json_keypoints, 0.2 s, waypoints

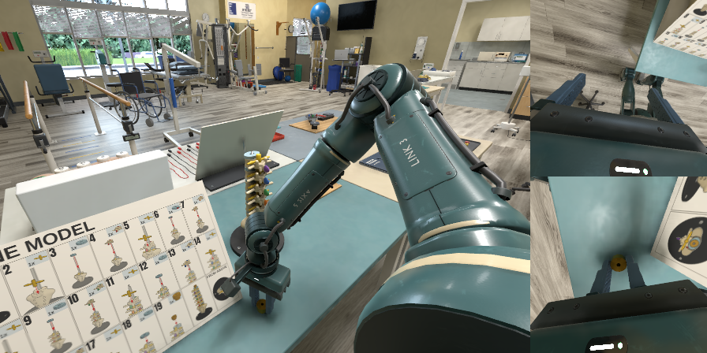R 382 -295 23, 0 -1 -100, 94 34 0, 27. L 361 299 380, 0 0 -100, 0 -100 0, 110. Base. Head -41 28. Camera 99 -59 543, 67 -58 -46, -65 -76 0
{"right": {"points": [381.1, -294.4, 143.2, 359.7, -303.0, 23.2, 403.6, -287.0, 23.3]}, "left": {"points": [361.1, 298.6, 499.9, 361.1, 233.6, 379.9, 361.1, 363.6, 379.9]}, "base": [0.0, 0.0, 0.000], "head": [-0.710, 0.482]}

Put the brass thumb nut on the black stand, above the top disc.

{"right": {"points": [381.2, -294.4, 153.2, 365.0, -301.0, 33.2, 398.3, -289.0, 33.2]}, "left": {"points": [361.1, 298.5, 500.0, 361.1, 233.5, 380.0, 361.1, 363.5, 380.0]}, "head": [-0.711, 0.483]}
